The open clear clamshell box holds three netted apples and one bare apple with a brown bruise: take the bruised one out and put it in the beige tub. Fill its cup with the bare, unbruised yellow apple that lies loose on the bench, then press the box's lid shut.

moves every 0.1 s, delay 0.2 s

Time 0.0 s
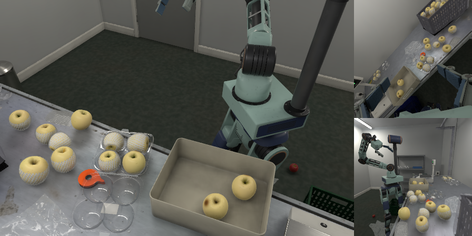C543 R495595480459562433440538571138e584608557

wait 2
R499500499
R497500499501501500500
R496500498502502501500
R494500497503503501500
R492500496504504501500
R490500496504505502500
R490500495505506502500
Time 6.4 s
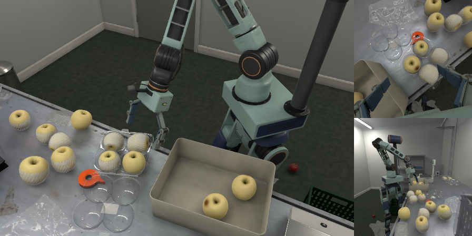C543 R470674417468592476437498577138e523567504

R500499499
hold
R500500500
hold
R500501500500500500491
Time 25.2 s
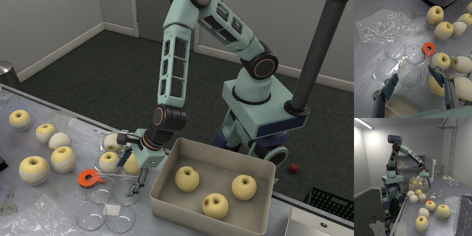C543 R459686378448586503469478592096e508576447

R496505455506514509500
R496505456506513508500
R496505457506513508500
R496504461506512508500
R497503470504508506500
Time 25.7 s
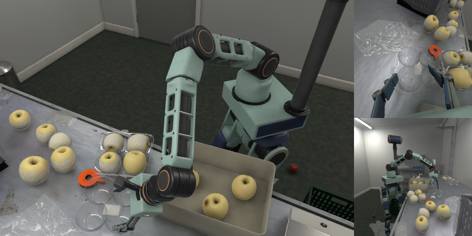C543 R457688354441576528498464593096e513600413

R498502480502505504500
R497501491501502503500
hold
hold
hold
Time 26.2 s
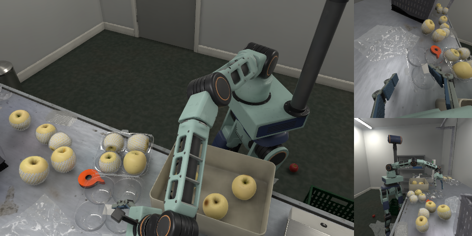C543 R456689344439570538509459591096e521616399

hold
R493507506503500500500
R485515513507500499500
R481520517507500499500
R482518517505500500500
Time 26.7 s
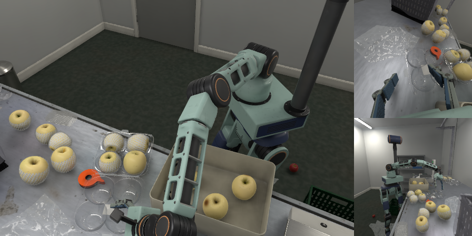C543 R453692347440568541509455589096e521620399

R487508515503500500500
R493496510
R498480506
R501468506
R502457510498500500500
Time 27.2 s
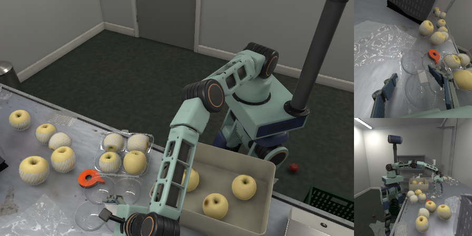C543 R448693354440566544509450586096e517619401

R502452514495500500500
R503450521492501501500
R505452526491501501500
R506457530491500500500
R506460535491501499500
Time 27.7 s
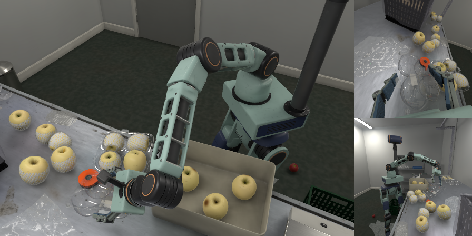C543 R449669363438570537510460591096e514592417

R506465540491502497500
R506469543490502494500
R506475547490503492500e512462557
R507479550490503491500e516467556
R506486551490502491500
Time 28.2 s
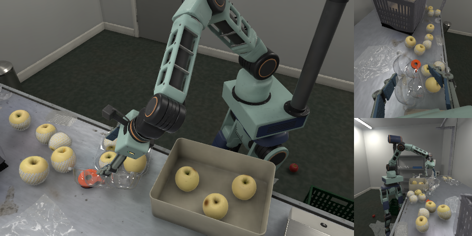C543 R453650385444579524510477597096e519567446

R506491552490502491500
R505497553490502490500
R505502554491501490500
R505508554492501490500
R505512552494501491500
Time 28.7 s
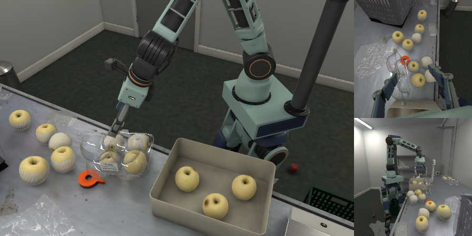C543 R456646413458591509510495599096e535553472

R505515549497500493500e516496523
R505516546499500495500
R505514536500501497500
R503511523
R501506511
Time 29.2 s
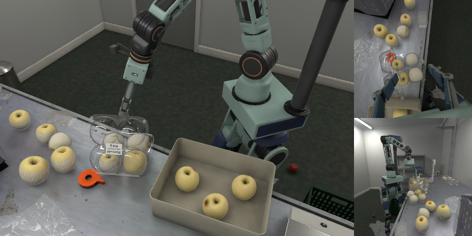C543 R459654438469595502510501599096e545550483

R500502504
hold
hold
hold
R498504497499500500489
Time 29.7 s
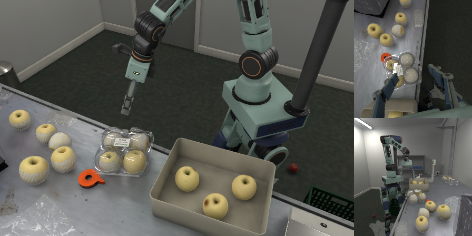C543 R459655441469595503511500599096e546550483

R496510492498499500468
R493515488497499500500
R492519485496499500460
R492520483496498501469
R491520483495498501461
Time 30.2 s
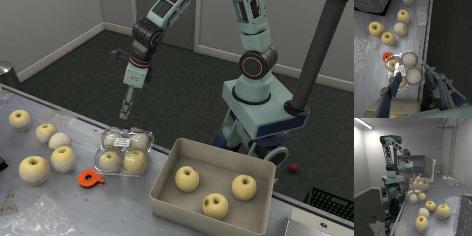C543 R457662436469595499510504599060e538553485

R491520483495499501500
R491520483496499501469
R492520484496498500500
R493519486496498500500
R496522492497499501500
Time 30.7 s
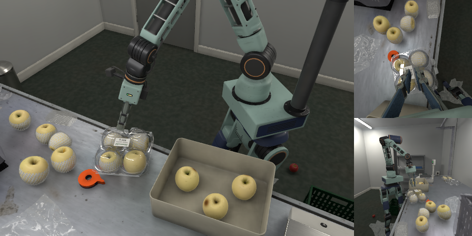C543 R452673427468594491506512599003e526558485

R498523495
R500521498
R500517499
R500515500
R500518500
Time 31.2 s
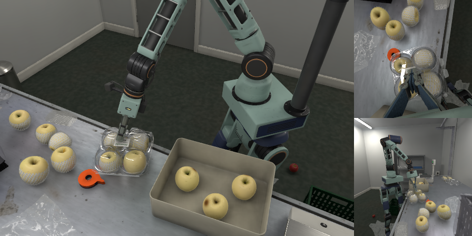C543 R451683424467594488505515599000e520562482

R500518499
hold
hold
hold
hold
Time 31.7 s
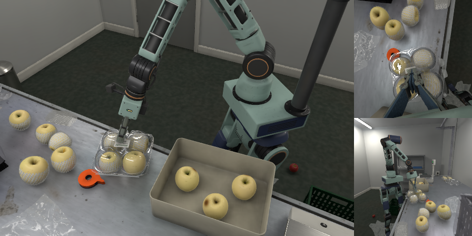C543 R451684424466593488505515599000e519563481

hold
hold
R502492501
R504472501500500498510
R503462499500500499514
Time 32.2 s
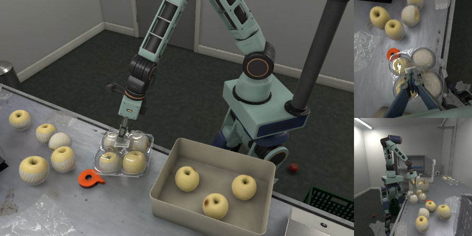C543 R451683425467594488506515599000e521562482

R503468497500500500532
R502476491
R503479486500500500535
R505480481
R505482479500500500532
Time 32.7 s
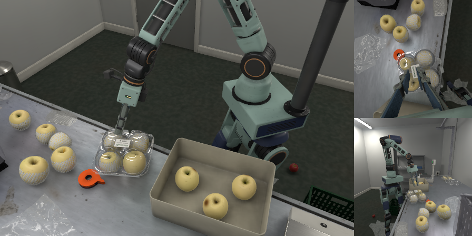C543 R452668422468594488505515599029e528558484

R505483478
R505482479500500500520
R505484481
R504488484500500500517
R502493491
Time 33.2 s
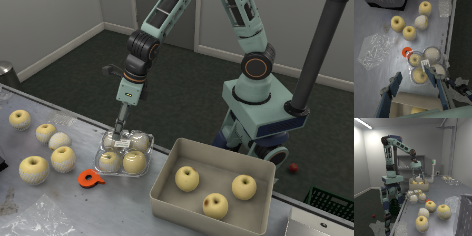C543 R455658411468594488506515599078e530556480

hold
hold
hold
hold
hold
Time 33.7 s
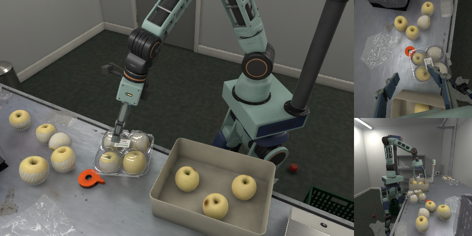C543 R456655408468594488506515599090e530555478

hold
hold
hold
hold
hold
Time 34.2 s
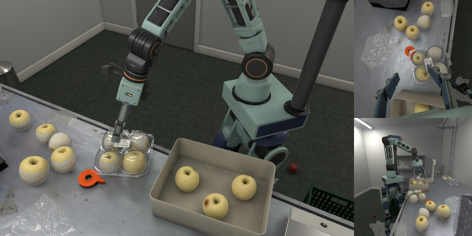C543 R456656408468594488506515599090e530555478

hold
hold
hold
hold
hold
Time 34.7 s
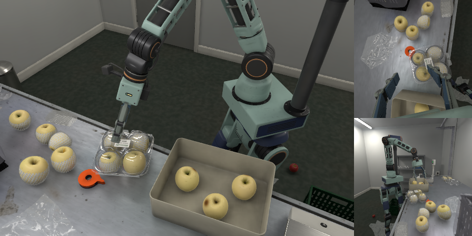C543 R456656408468594488506515599090e530555478

done
